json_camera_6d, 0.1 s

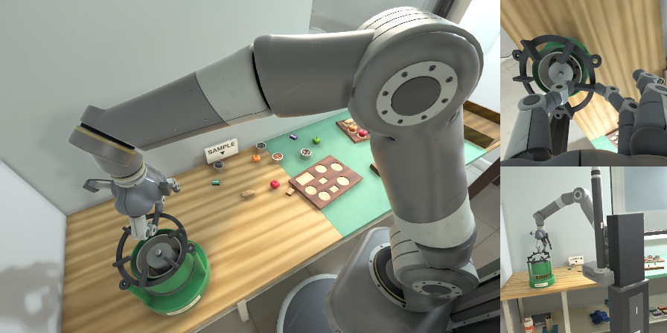R -240 129 570, -7 63 77, 4 -77 64, 33, tips 0 -28 176, 30 95 176, 0 28 177, -30 95 176. Camera 767, -4 -69 -72
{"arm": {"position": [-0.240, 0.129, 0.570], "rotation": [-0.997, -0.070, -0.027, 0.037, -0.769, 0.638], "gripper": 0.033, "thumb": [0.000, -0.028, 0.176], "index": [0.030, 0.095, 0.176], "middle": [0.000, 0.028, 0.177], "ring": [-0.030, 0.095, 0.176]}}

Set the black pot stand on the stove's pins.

{"arm": {"position": [-0.239, 0.130, 0.574], "rotation": [-0.997, -0.073, -0.024, 0.038, -0.744, 0.667], "gripper": 0.018, "thumb": [0.000, 0.002, 0.162], "index": [0.030, 0.095, 0.176], "middle": [0.000, -0.012, 0.160], "ring": [-0.030, 0.096, 0.176]}}
